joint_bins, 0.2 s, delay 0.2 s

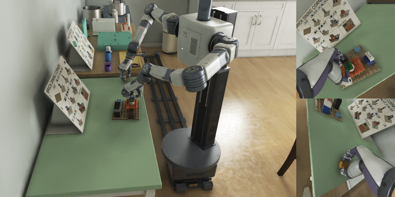R joints 79 102 -122 124 48 -18 21, 334 -399 20, 0 0 -100, 93 37 0, 24, tips 15 27 124, 23 66 125, 6 66 125, -10 43 56, -22 42 51. L joints 83 22 -105 108 44 -56 71, 490 -53 89, -3 -4 -100, -84 54 1, 27, tips 16 -18 106, 16 -76 107, 6 -44 74, -10 -40 66, -21 -39 59. Torso joints 651. Base. Camera 1144 1085 918, -47 -70 -53, -84 55 3

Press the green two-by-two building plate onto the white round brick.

128 128 128 128 128 128 128 24 128 128 128 128 128 128 128 128 128 128 128 128 128 128 128 128 128 128 128 128 128 128 73 129 128 129 128 127 130 128 128 129 128 128 128 128 128 128 128 128 128 128
